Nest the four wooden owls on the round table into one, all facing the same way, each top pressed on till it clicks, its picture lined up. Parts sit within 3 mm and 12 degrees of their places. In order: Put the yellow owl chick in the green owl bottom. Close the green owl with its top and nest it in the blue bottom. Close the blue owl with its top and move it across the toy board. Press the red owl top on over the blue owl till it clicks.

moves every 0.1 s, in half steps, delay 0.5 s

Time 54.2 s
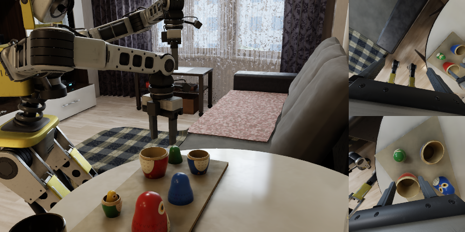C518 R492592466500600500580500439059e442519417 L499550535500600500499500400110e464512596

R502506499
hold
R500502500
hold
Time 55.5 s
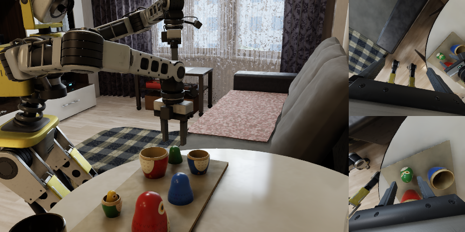C518 R497599475500600500584500446049e450522424 L499550535500600500499500400110e464512596

R500502500
hold
hold
R500500500500500500460
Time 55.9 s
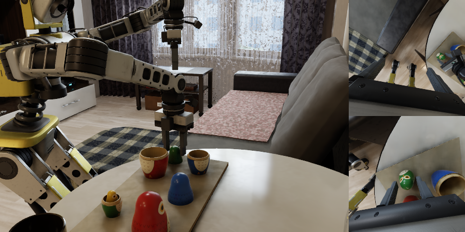C518 R497607475500600500584500446049e451526425 L499550535500600500499500400110e464512596

R500500500500500500460
R500500500500500500460
hold
R500502500
R500490500
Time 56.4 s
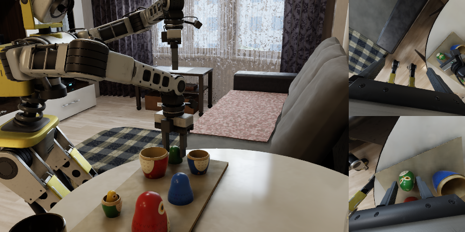C518 R497608475500600500584500446040e451527425 L499550535500600500499500400110e464512596

R500472500
R500444500500506500500
R497422497501512502500e488460493
R490418480500524500500
R478426459500534500500
